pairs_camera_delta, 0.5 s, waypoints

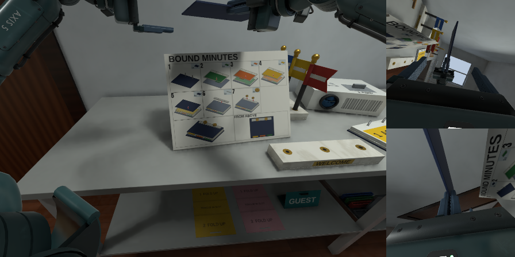R 99 -302 400, -58 -37 73, -5 90 43, 3. L -61 -306 382, 91 -14 40, 4 -91 -42, 110. Base. Head 29 34. Camera 350, 0 -83 -56

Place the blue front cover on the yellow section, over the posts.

R: position x=+0 y=+0 z=-1 rotation rx=+0.2 ry=+0.0 rz=+0.1 grip=-3 | L: position x=+0 y=+0 z=-1 rotation rx=-0.1 ry=+0.0 rz=+0.0 | base forward=+38 left=-83 turn_left=+3.9 | head pan=-0.1 tilt=+0.0
